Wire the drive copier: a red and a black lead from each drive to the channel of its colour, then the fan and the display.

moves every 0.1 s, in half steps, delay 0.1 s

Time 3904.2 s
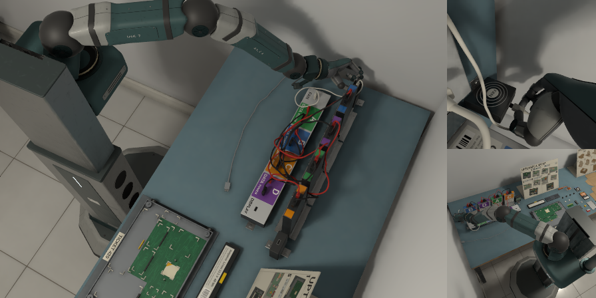C563 R580836467572547449558500582001t518534606i519557608m507545565e466744463

R500502500
R500502500
hold
hold
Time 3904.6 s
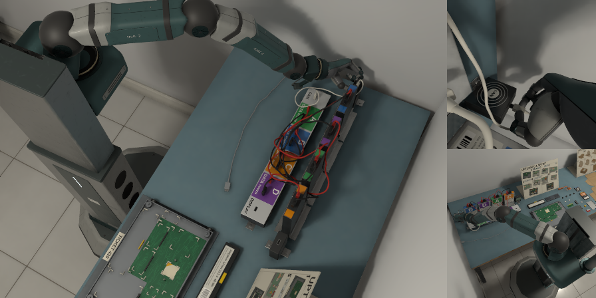C563 R580836467572547449558500582001t517535606i519557608m507545565e466744463

R501502502
R498502501
hold
R498500497
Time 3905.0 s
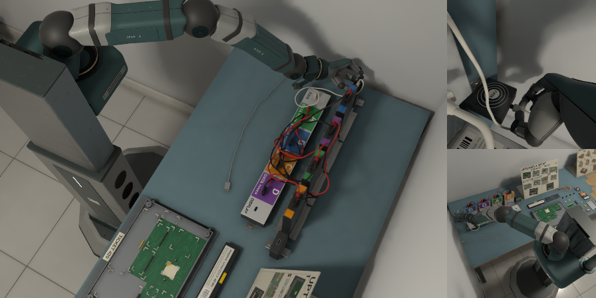C563 R580836467572547449558500582001t517535606i519557608m507545565e466744463

hold
R502502499
hold
hold
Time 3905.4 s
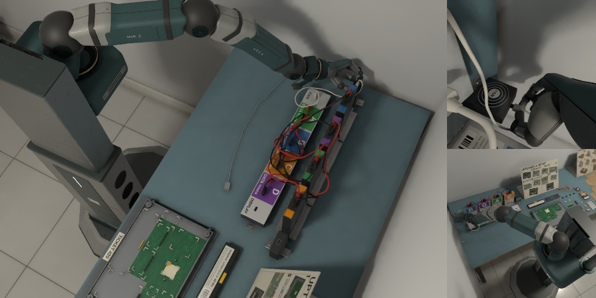C563 R580836467572547449558500582001t517535606i519557608m507545565e466745463

Ri500495498
Rt501505498i501494497m500500499
Rt501506498
Ri501493496m500500498
Rt501507497i501492496
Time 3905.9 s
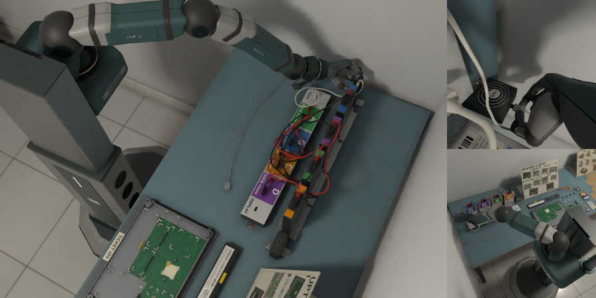C563 R580836467572547449558500582001t517535606i519557608m507545564e466744463

hold
hold
hold
R498500501
hold
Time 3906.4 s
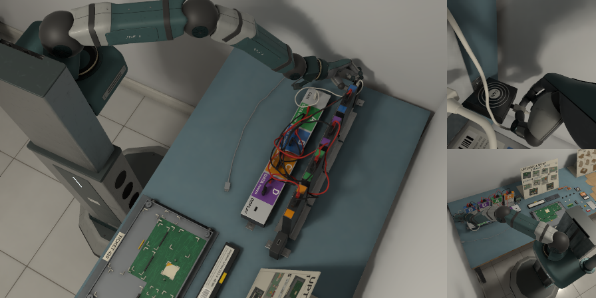C563 R580836467572547449558500582001t517535606i518557608m507545563e466744463

R501500502
R503500500t501505498i501494497m500501500
Rt501503499i501496498
Rm500500501
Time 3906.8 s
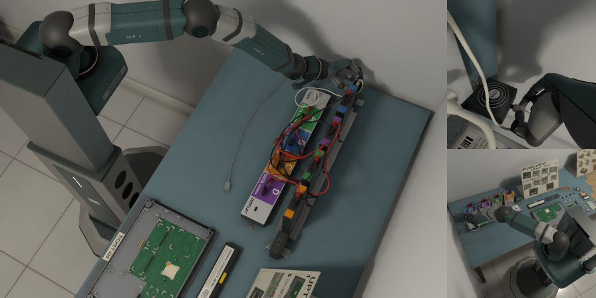C563 R580836467572547449558500582001t517535606i518557608m507545563e466744463

R500502500m500499502
R499502498
hold
Rt501504498i501495497
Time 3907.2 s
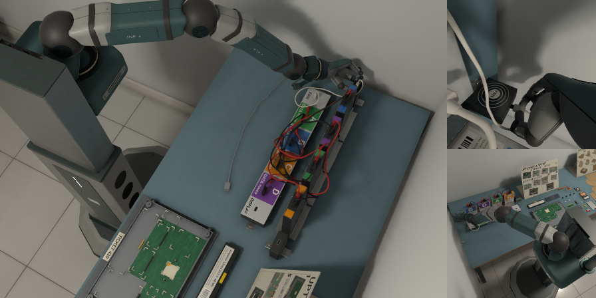C563 R580836467572547449558500582001t517535606i519557608m507544565e466744463

Rt501505498m500501499
Rt501506498i501494497
Rt501507497i501493496
Rt501508497i501492496m500500499
R500500500
R500500503
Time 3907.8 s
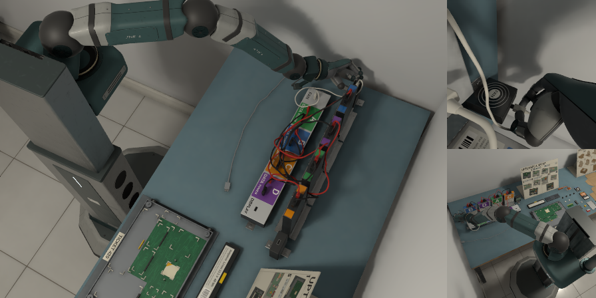C563 R580836467572547449558500582001t517535606i518557608m507545563e466744463

Rt501506497i501493496
R501500502t502504498i501495497
R503500500t502503499i501496498
Rm500500501
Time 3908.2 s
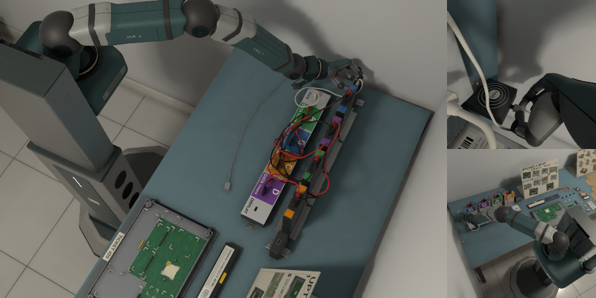C563 R580836467572547449557500582001t517535606i518557608m507545563e466745463

hold
R499502498m500499502
hold
Rt501505498
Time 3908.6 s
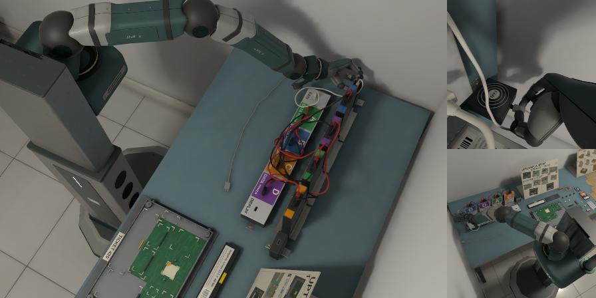C563 R580836467572547449557500582001t518534606i519557608m507544564e466744463

Ri501495497m500501499
Rt501506498i501494497
Rt501507497m500501498
Rt501508497i501492496
R500500500
R500496500
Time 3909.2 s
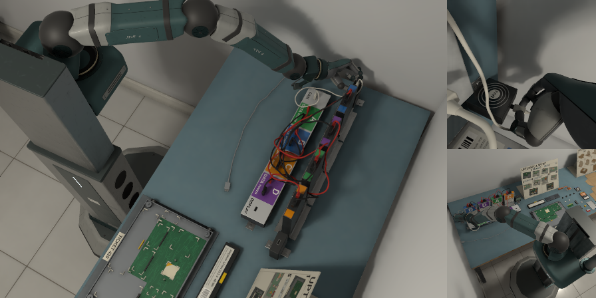C563 R580836467572547449558500582001t517535606i518557608m507545563e466744463

R500494500t501506497i501493496
R500492500t501504498i501495497
Rt501503499i501496498m500500501
hold
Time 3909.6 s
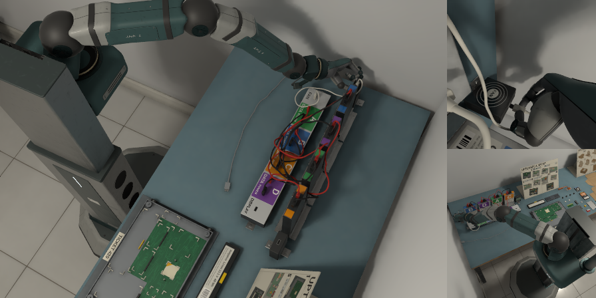C563 R580835467572547449558500582001t518535606i518557608m507545563e466743463

Rm500499502
hold
hold
R500498500
R498496501
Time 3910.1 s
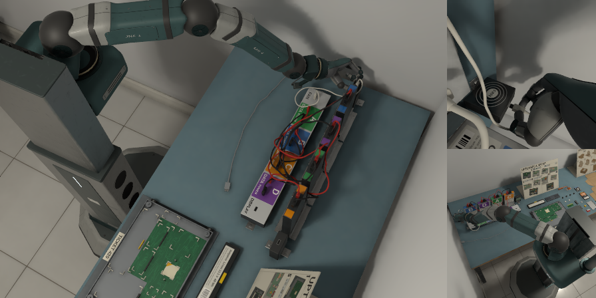C563 R580835467572547449558500582001t518534607i519557608m507544565e466743463

hold
R498500501
R498502501
R498504501
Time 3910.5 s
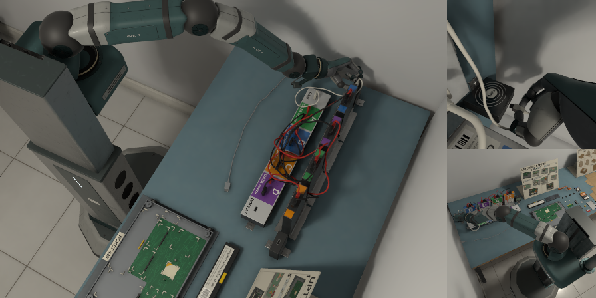C563 R579835467572547450557500582001t518534607i519557608m507544565e466743463

R500504500
hold
R500502500
hold
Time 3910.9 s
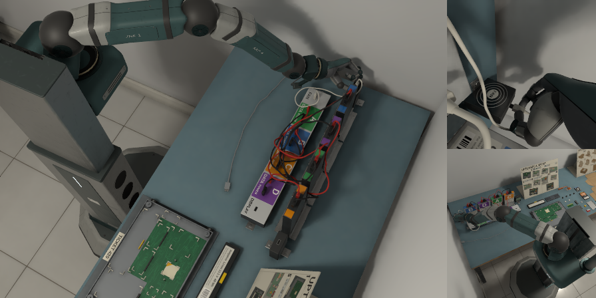C563 R580836467572547450557500582001t518534607i519557608m507544565e466743463

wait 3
R500502500
hold
R500502500
hold
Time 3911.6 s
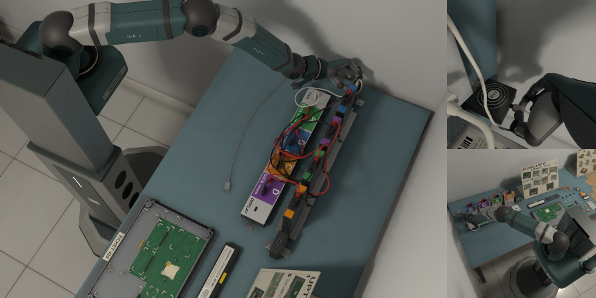C563 R580836467572547450557500582001t518534607i519557608m507544565e466744463

R501502502
hold
hold
R498502501t501505498
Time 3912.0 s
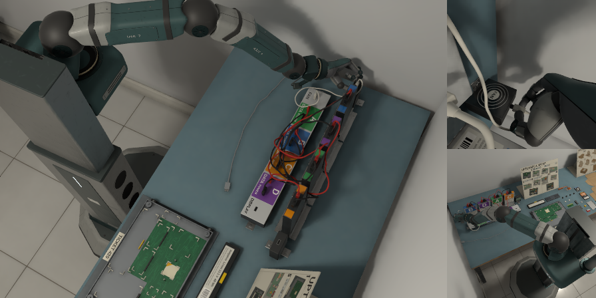C563 R580836467572547450557500582001t518534606i519557608m507544565e466744463

R497502500i501495497m500501499
Rt501506497i501494497
R500502497t501507497m500501498
Ri501493496
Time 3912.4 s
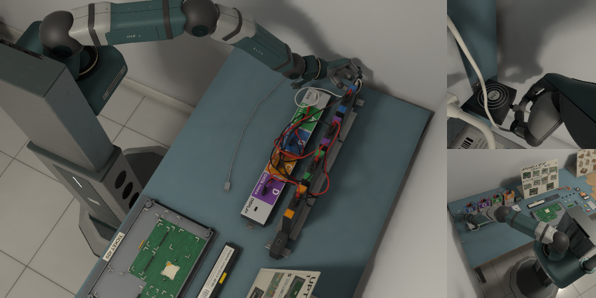C563 R579836467572547450557499582001t518535606i519557608m507545564e466744463

R502502499t501508497
R500502500
hold
hold
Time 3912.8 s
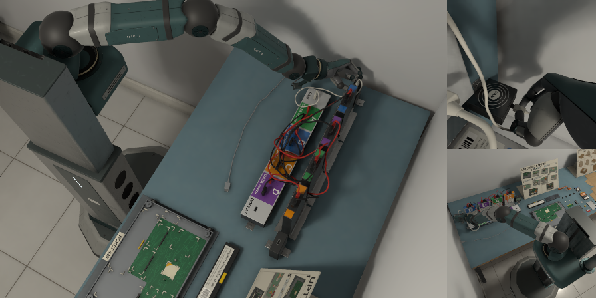C563 R579836467572547450557500582001t517535606i518557608m507545563e466744463

hold
R500500500
R500496500
R500494500
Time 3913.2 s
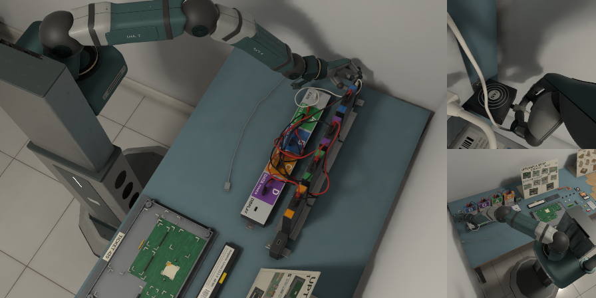C563 R579836467572547450557500582001t517535606i518557608m507545563e466744463

R500494500t501505497i501494497
Rt501503498i501496498
Rm500499501
R501498502
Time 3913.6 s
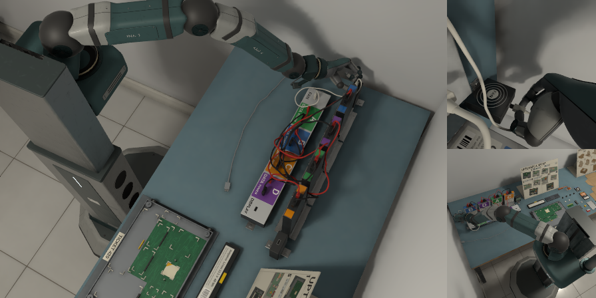C563 R579836467572547450557500582001t518535606i519557608m507545563e466743463

Rt500504499m500499502
R500498500
hold
R500492500
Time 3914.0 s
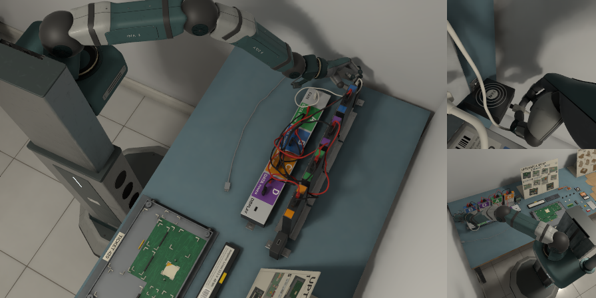C563 R579835467572547450557500582001t518535606i519557608m507544565e466743463

R502480503501500502500
R499468508
R489458513501498502500
R475452520
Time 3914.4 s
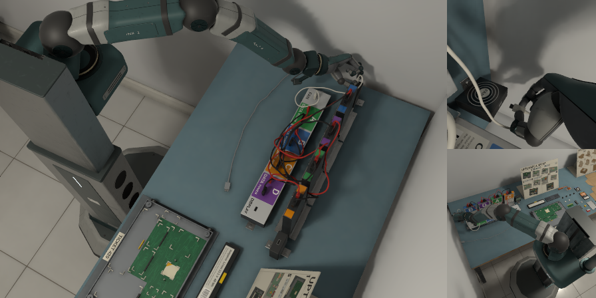C563 R579829469572548450557500582001t518535606i519557608m507544565e466736464

R461448531500494500500
R445452537498494501500t501504498
R436456542500492500500t501505498i501495498m500500499
R448470533500494500500t501506497i501494497m500501499
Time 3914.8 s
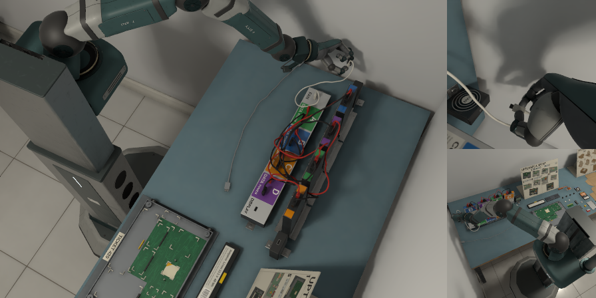C563 R568819477574548454553500585001t518535606i519557608m507544565e462720467

R475486516m500501498
hold
Rt500504499i500496498
Rm500500501
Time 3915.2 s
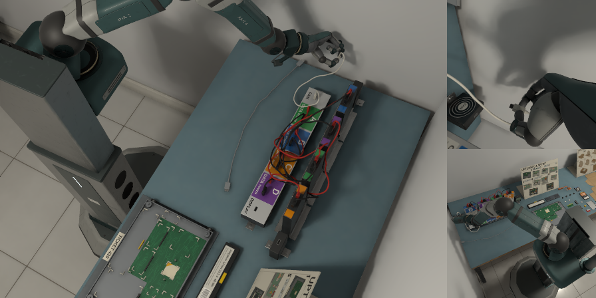C563 R565817479575548455552500586001t518535606i519557608m507545563e461717468

hold
Rm500499502
B493500500
B478500500
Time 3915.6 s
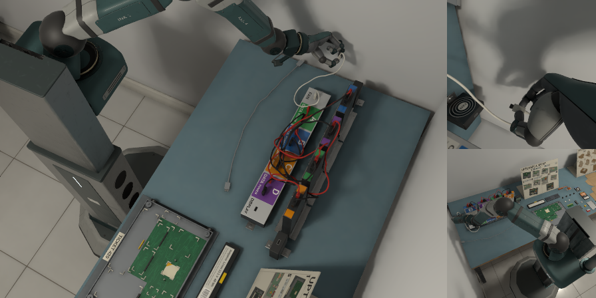C563 R565818479575548455552500586001t517534607i518557608m507544565e461717468

B464500500
B457500500
B460500500
B472500500
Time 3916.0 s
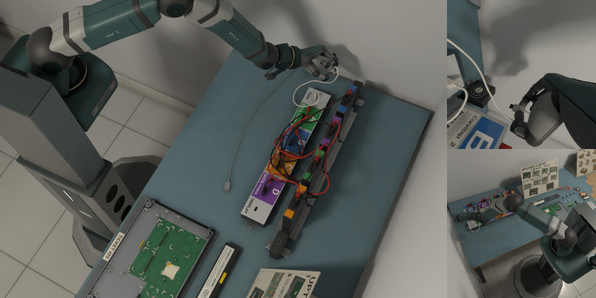C563 R557817463575548455552499585001t517534607i518557608m507544565e453717453

hold
hold
hold
hold
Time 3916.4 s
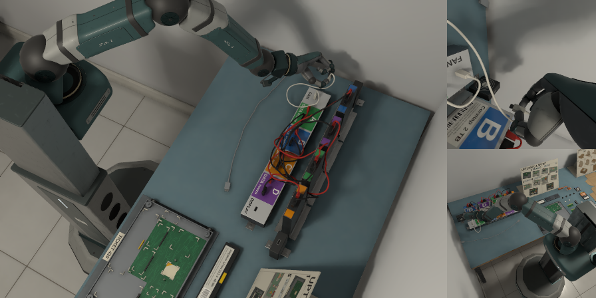C563 R556818462575548455552500586001t517534607i518557608m507544565e452717451

hold
hold
hold
hold
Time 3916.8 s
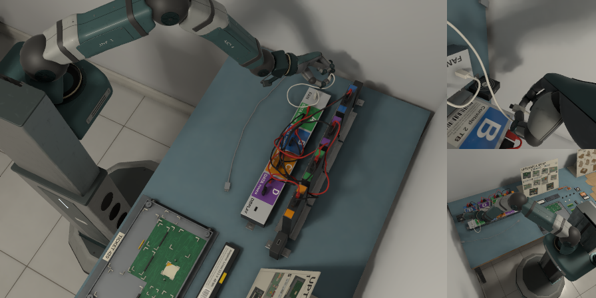C563 R556817461575548455552500586001t517534607i518557608m507544565e452717451

R520500535502496496500
R542502568502492493500
R557512572502492493500
R563518556504494495500t501505498
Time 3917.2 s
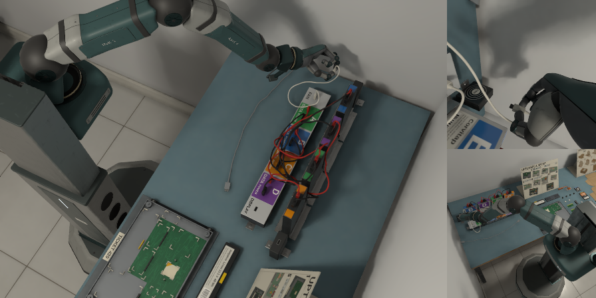C563 R564818472578546459548497588001t517534607i518557608m507544565e454725455

R557522520503500498500t501506497i501495497m500501499
R548524495502502499500i501494497
R537522483500504500500t501507496m500501498
R527518483i502493496
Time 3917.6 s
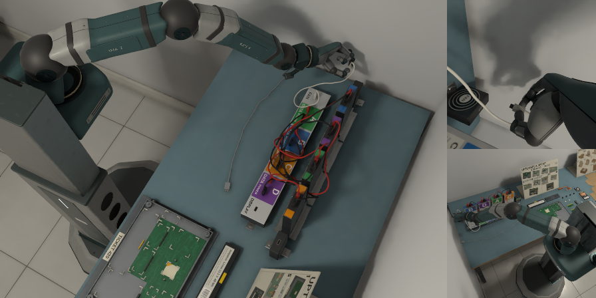C563 R575823472578546458549495587001t518535606i518557608m507545564e456738455

R513510491
R503504498t501504498i501496498
Rt500503499m500500501
Rm500499501
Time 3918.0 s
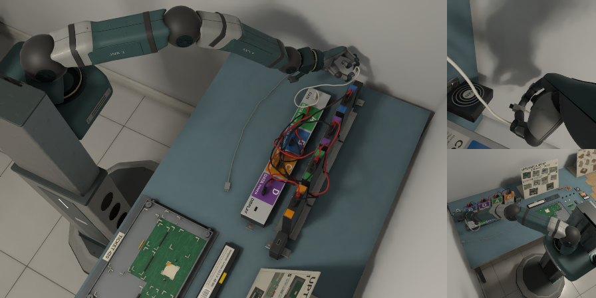C563 R576824471578546458550495587001t518535606i519557608m507545563e456742454

Rm500499502
R502502499
R508516494499500498500
R515530487497502500500
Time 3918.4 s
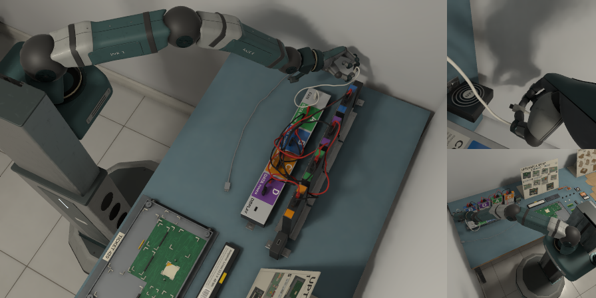C563 R577825470578545457550496587001t518534606i519557608m507544565e456744454

R517532485
R513524488498502501500
R505514494
hold
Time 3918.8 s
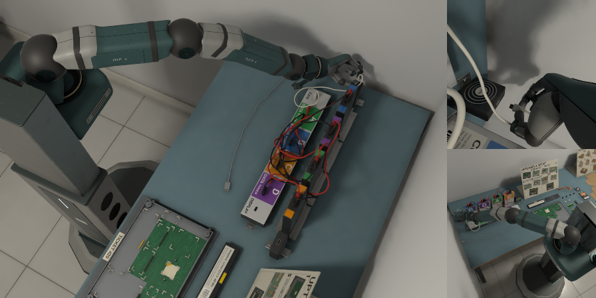C563 R580831468577546456551497586001t518534606i519557608m507544565e456752452

hold
R499516498
R498528497498500501500
R498524497
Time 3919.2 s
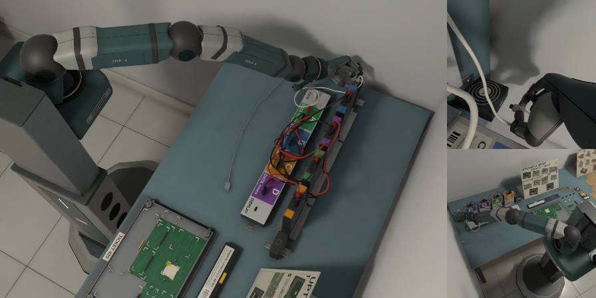C563 R580834468577546456551498586001t518534606i519557608m507544565e456755452

hold
hold
hold
hold
R503498500
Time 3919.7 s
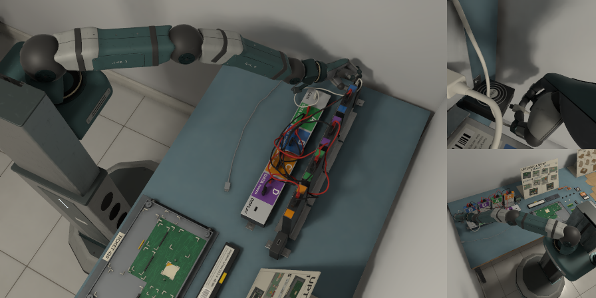C563 R580835467577546456551498586001t518534606i519557608m507544565e456756452

hold
hold
hold
R500502500
R500504500
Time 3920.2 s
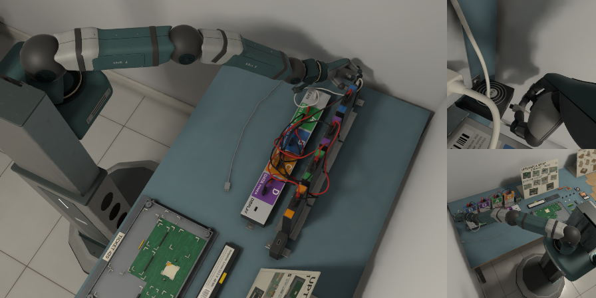C563 R580835467577546456551498586001t518534606i519557608m507544565e456757452

hold
hold
R500500500
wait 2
R500502500
hold
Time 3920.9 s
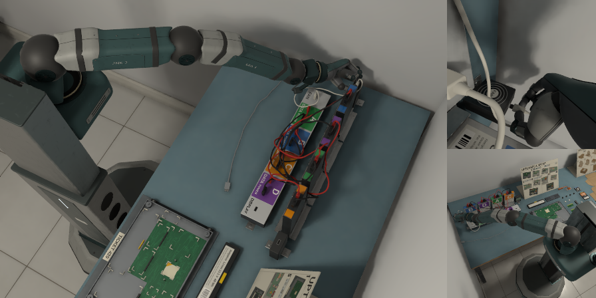C563 R580836467577546456551498586001t518534606i519557608m507544565e455758452

R500502500
R500502500
hold
R500502500
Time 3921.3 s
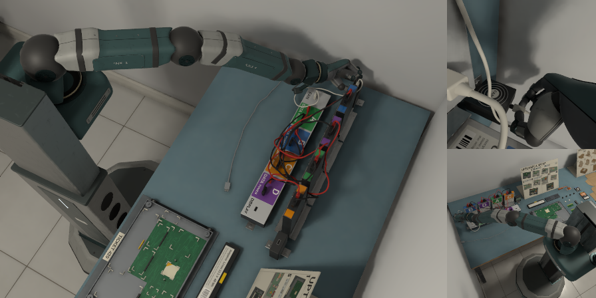C563 R580836467577546456551498586001t517535606i519557608m507544565e455758452

hold
R498502501
R498502501t501504498
R497502500
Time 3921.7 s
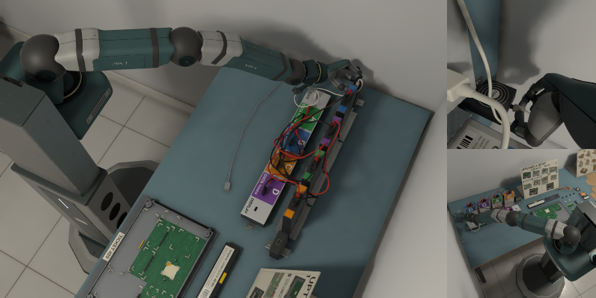C563 R580836467577546456551498586001t517535606i519557608m507544565e455758452

R499502498
R500502497
hold
R502502499
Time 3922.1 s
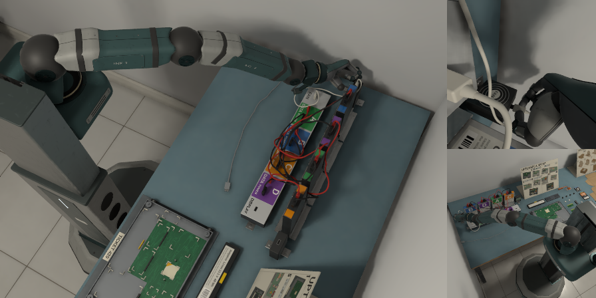C563 R580836467577546456551498586001t518535606i519557608m507544565e455758452

Rt501505498
R500502500i500495498m500500499
Rt502506497i501494497
Rt502507497m500501498
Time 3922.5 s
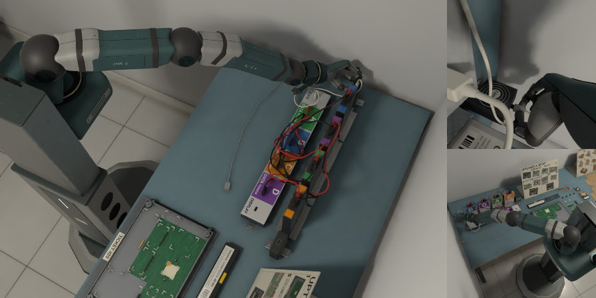C563 R580836467577546456551498586001t518535606i518557608m507544565e455759452

Ri502493497
Rt501508497i501493496
Rt501509496i501491495
Rt502510495i501490494
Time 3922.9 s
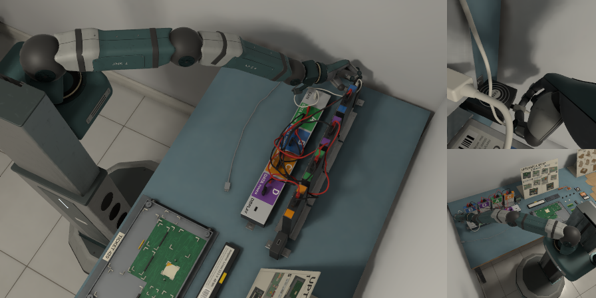C563 R580836467577546456551498586001t518535606i519557608m507545563e455759452

R502502499
R503502500
R501502502502500499500
R498504501
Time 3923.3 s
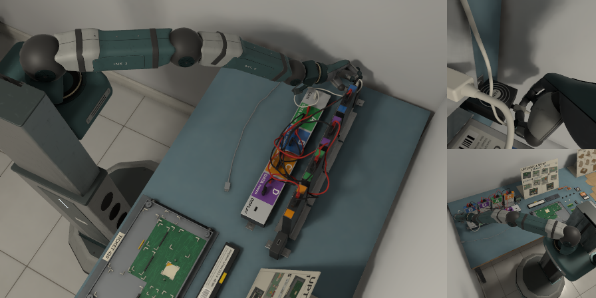C563 R580837467577546456551498586001t517535606i518557608m507545563e455759452

R497504500
hold
R500504497
hold
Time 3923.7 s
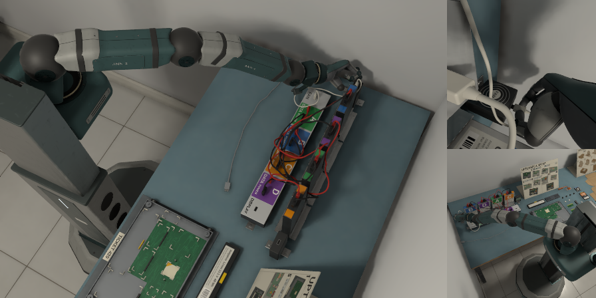C563 R580837467577545456551497586001t517535606i518557608m507545563e455759452

R502504499
R500504500502500499500
R500504500
R500504500500500500500
